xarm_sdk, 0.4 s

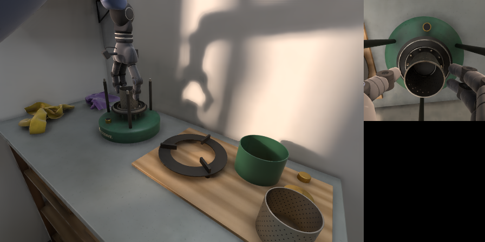R 727 222 1007, 0 0 -100, 19 98 0, 86, tips 0 -55 177, 15 54 178, -15 54 178. Camera 266 -331 1239, 75 48 -45, 56 -82 6
arm.set_servo_cartesian([727.0, 222.2, 1006.9, 180.0, 0.3, 168.9])
arm.set_gripper_position(481)
arm.move_thumb(0.0, -55.0, 176.5)
arm.move_index(15.2, 53.5, 178.2)
arm.move_middle(-15.2, 53.6, 178.0)

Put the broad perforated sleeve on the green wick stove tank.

arm.set_servo_cartesian([725.3, 213.1, 1046.0, 180.0, 0.3, 168.9])
arm.set_gripper_position(484)
arm.move_thumb(0.0, -55.4, 176.5)
arm.move_index(15.2, 54.4, 178.1)
arm.move_middle(-15.2, 54.1, 178.0)
